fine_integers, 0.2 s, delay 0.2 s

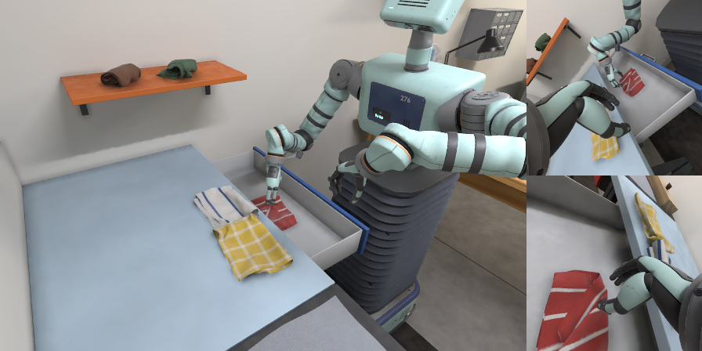R 436 -152 779, -12 -12 -99, 74 65 -16, 40, tips 13 13 104, 18 66 105, 3 66 105. L 446 140 972, 0 0 -100, 0 100 0, 36, tips 13 -15 104, 18 -64 106, 3 -64 105. Base. Camera 975 529 1414, -49 -69 -53, -82 57 3
43593,-15230,77941,-12711,-28002,2368,4028,1270,1302,10435,1768,6616,10512,308,6564,10529,44609,13979,97233,-78,31393,22,3608,1251,-1519,10426,1775,-6389,10560,348,-6383,10544,0,0,0

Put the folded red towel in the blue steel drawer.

43864,-16908,76774,-16176,-26177,1662,4159,1224,1218,10434,1765,6690,10512,311,6577,10526,44617,13969,97218,-78,31386,33,3584,1261,-1495,10427,1772,-6395,10557,352,-6402,10540,0,-1,1
